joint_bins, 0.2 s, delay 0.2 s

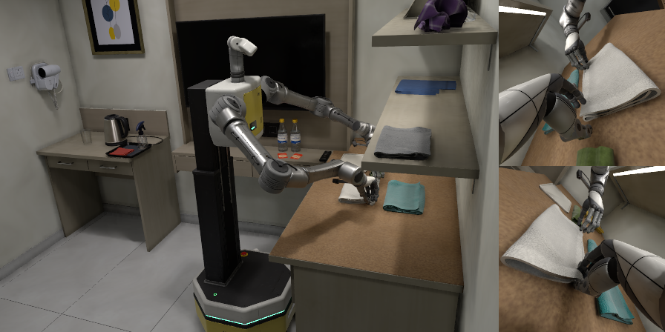R joints 49 43 -66 97 69 -32 -21, 658 -54 22, 22 17 -96, 23 95 22, 7, tips 17 40 134, 26 67 136, 6 59 135, -11 57 131. L joints 41 54 -52 97 95 -38 -50, 657 193 34, 22 -20 -96, -21 95 -24, 45, tips 14 -20 134, 25 -81 135, 6 -82 135, -12 -82 131. Torso joints 746. Base. Camera 872 -1828 887, -37 86 -36, 93 37 -7

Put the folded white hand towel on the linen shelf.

128 128 128 128 128 128 128 0 128 128 128 128 128 128 128 128 128 128 128 128 129 127 128 127 127 128 129 110 128 128 128 128 128 128 128 128 128 128 128 128 128 128 128 128
